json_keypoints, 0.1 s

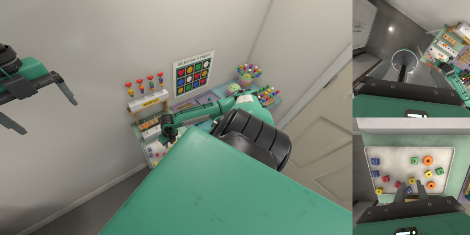R 379 -368 61, 1 0 -100, -19 -98 0, 29. L 497 -58 527, 0 0 -100, 0 -100 0, 110. Camera 101 -65 774, 39 -53 -75, -80 -59 0
{"right": {"points": [378.0, -368.3, 181.5, 383.8, -344.1, 61.5, 374.6, -392.3, 61.4]}, "left": {"points": [497.5, -58.1, 646.7, 497.3, -122.9, 526.6, 497.2, 7.1, 526.8]}}

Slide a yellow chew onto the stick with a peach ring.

{"right": {"points": [371.9, -369.3, 169.4, 377.2, -345.2, 49.4, 368.6, -393.5, 49.3]}, "left": {"points": [497.9, -58.1, 646.3, 497.7, -123.0, 526.3, 497.7, 7.0, 526.4]}}
